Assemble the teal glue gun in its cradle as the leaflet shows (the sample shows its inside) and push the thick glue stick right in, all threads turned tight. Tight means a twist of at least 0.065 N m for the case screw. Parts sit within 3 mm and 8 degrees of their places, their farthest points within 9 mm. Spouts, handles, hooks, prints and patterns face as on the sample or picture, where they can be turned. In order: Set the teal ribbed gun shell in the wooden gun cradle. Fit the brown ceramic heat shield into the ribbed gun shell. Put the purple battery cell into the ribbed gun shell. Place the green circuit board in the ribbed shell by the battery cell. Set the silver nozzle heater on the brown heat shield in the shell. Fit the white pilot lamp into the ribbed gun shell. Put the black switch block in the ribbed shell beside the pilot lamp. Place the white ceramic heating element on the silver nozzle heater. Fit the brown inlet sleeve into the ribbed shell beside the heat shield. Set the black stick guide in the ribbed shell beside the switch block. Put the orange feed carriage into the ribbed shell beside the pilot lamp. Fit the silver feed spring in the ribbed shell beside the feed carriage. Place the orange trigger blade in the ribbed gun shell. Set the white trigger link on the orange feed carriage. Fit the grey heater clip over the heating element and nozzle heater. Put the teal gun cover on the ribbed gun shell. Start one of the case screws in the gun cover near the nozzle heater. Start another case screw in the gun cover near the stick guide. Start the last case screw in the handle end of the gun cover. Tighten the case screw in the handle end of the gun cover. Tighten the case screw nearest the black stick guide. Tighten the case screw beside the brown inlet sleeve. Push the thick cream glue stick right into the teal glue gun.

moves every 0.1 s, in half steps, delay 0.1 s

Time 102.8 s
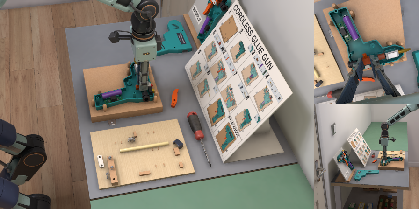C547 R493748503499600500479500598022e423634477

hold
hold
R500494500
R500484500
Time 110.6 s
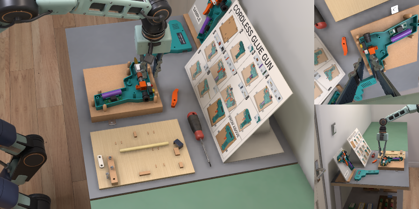C547 R504741505498599514400499491023e431645463

R571548478478522499500
R547560485486512499500
R525552492
R511532496499502498500
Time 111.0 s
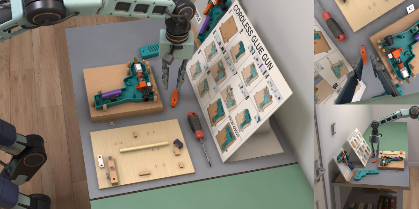C547 R518750500499600500400499505026e441656471

hold
hold
hold
R500514500
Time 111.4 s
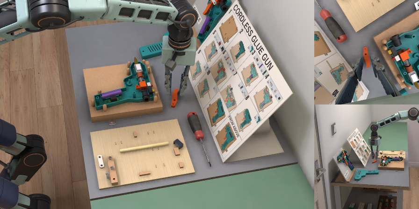C547 R519753500499600500400499506026e441656471

R500528500
R500530500
R500522500
R500512500
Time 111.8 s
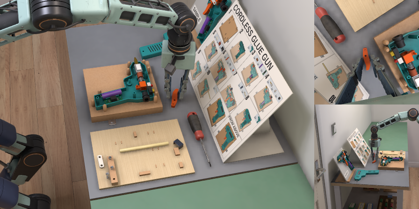C547 R519758500499600500400499506026e442658471

R500504500500500498487
hold
hold
hold
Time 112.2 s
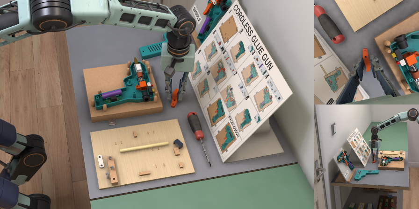C547 R519759500500600500400500506017e442658470

hold
R500500500500500500494
hold
hold
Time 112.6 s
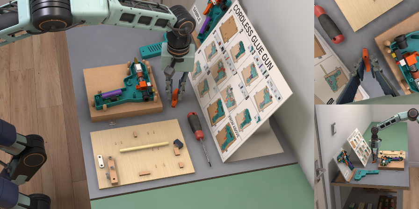C547 R519759500500600500400500506017e442658470

R500488500
R500478500
R500468500
R500466500
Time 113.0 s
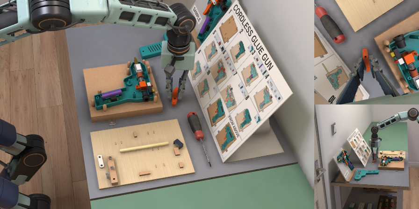C547 R519756500500600500400500506016e441656470

R498462500
R500460500
R500456500
R496458501500496502500
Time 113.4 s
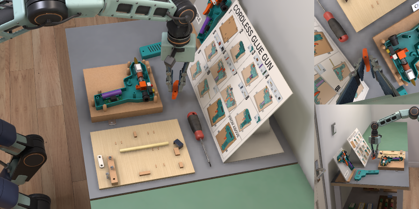C547 R519747500500600500400500506016e439653471

R478468505498468501500e485482486
R457482508500438500500e474472473
R440486510500416500500e464464469
R433484513500404500500e463466466
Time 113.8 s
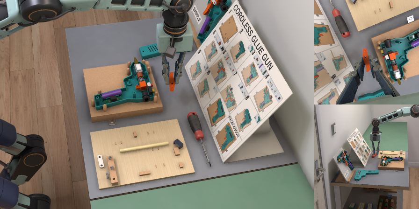C547 R512741501500600500403500474016e433647466

R431488512500398502500
R433494513500396502500
R433502513500398502500
R433506513500398502500
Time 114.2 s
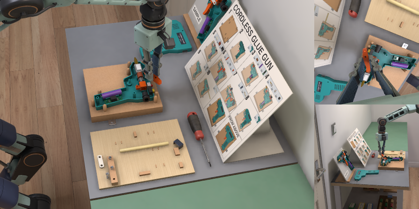C547 R497739504501600499449500414016e425641459

R438510512500400502500e482498463
R440512510500408502500
R451516509501432502500
R463516508501458502500
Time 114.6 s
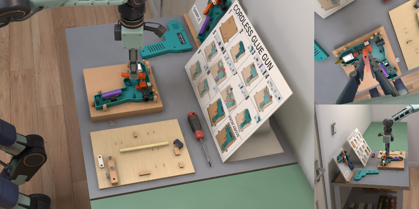C547 R484741507501600499517499402016e421640452

R481512504500478502500
hold
hold
hold
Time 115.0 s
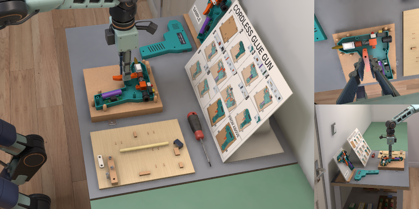C547 R480743507500600500532500405016e421640452

R500510500500502500500
R500520500500504500500
R500520500
R500516500
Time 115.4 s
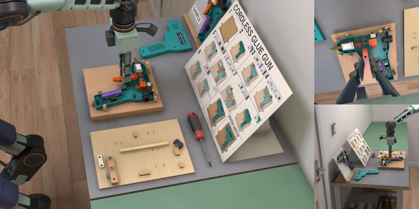C547 R480746507500600500530500405016e422641452

R500514500
R500512500
R500508500
hold
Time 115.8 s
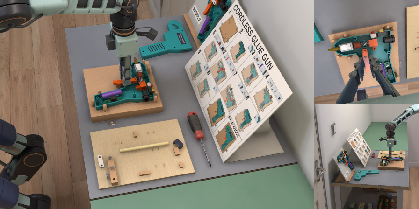C547 R480749507500600500530500405016e423642452

hold
R500500500500500500510
R500500500500500500504
hold
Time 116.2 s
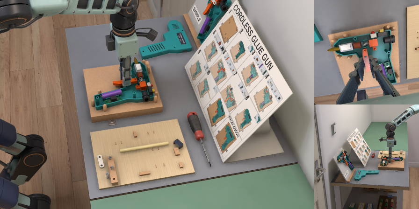C547 R480749507500600500530500405021e423642452

R500502500
R500496500
R500488500
R502476500
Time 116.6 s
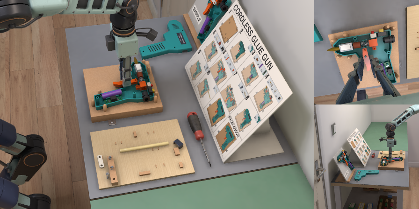C547 R480748507500600500530500405021e423642452

R500470500
R497474487500516500500
R494484466500544500500
R488490446500570500527
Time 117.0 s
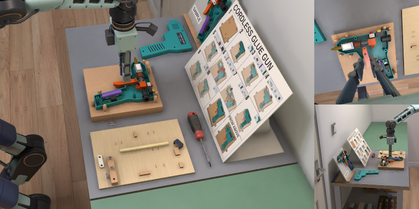C547 R480742505500600500521500402021e418638452

R485492433498586500500
R484490428499594498500
R485490426499596498500e452466505
R485492424498596500500
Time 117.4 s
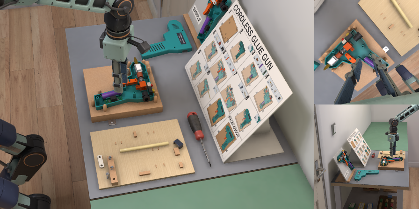C547 R477740491501600499457499410046e407629453

R485494424500596500500
R484494428498594500500
R484496428498594500500
R484500428498596500500
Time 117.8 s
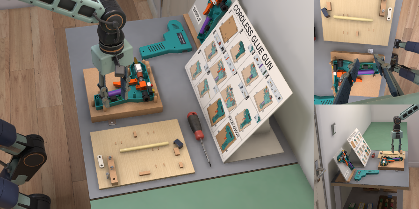C547 R473739475500600498407499462048e399624456

R485502426498596500500
R485504426498594501500
R483508426498594501500
R483508426498596501500e495500495
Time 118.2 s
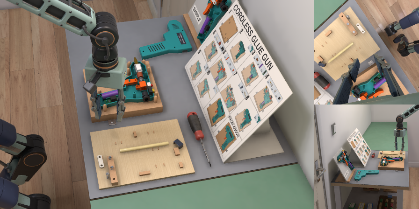C547 R470740458498600497406499534048e397623457

R484508428498596501500e498502491
R486516431498590501500e505506489
R486530437498582501500
R489540452498564501500
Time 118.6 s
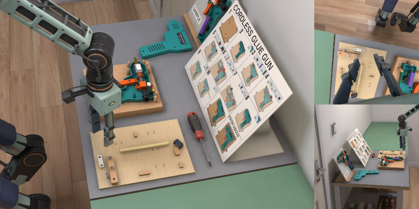C547 R466743443496600498450499587048e398624454

R494540472498538500500
R497528487498516500500
hold
R500502500
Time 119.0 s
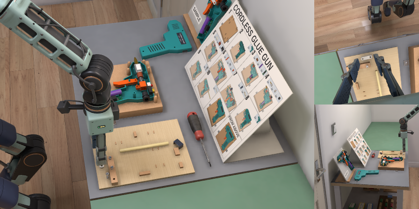C547 R465750437495600499474500596048e401626452

R500500500500500500500
hold
R500508500
R500524500
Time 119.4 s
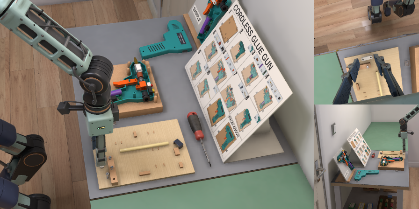C547 R465750437495600499474500597048e401626452

R500534500
R498532500
R498520500
hold
